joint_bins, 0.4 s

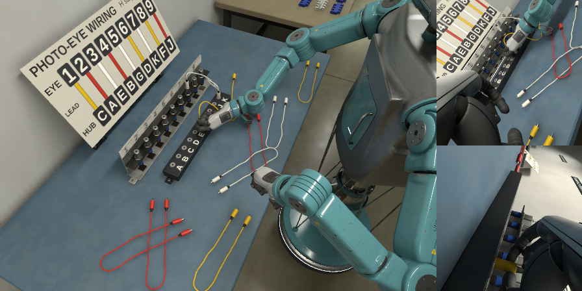R joints 61 16 -89 73 -28 -40 34, 645 -30 48, 85 -27 -45, 37 91 16, 5, tips 12 32 105, 19 60 108, 6 45 63. L joints 13 60 9 124 82 -84 -14, 392 322 194, 0 0 -100, -70 71 0, 14, tips 17 -26 107, 17 -68 107, 6 -43 75. Torso joints 350. Base. Camera 455 705 909, 9 -59 -80, -99 -15 0

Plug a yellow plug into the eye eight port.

129 130 126 137 131 121 125 20 130 127 128 127 131 128 128 127 133 128 128 128 128 128 128 128 37 128 128 128 128 128 128 128 128 128 128 128 128 128
